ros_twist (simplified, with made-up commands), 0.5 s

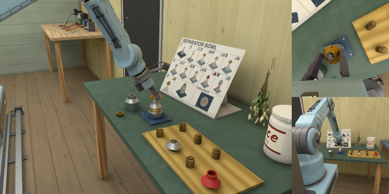R 703 -19 95, 54 -14 -83, -25 -97 0, 46. Base. Camera 287 -787 449, 40 83 -38, 90 -43 0

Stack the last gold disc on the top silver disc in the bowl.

twist: {linear: {x: 0.000, y: 0.002, z: -0.071}, angular: {x: 0.00, y: 0.00, z: -0.02}}
gripper: {position: 0.058}
cmd_vel: {linear: {x: 0.000, y: 0.000}, angular: {z: 0.000}}
